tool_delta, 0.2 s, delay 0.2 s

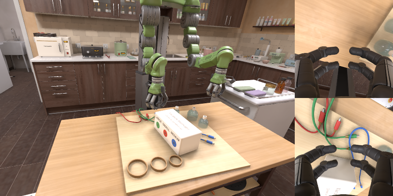R 72 394 739, 5 100 -7, 74 2 67, 28, tips 18 -22 131, 18 22 130, -18 22 131, -18 -22 130. L 437 352 845, 0 100 0, -80 0 -60, 20, tips 18 18 130, 18 -18 130, -18 -18 130, -18 18 130. Base. Camera 479, 2 41 91, 100 -5 0

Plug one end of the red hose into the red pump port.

R555407507501505494500t500500500i500500500m500499499r500500500 L499500500500500500501t500500499i500500500m500500500r500500500 B500500500
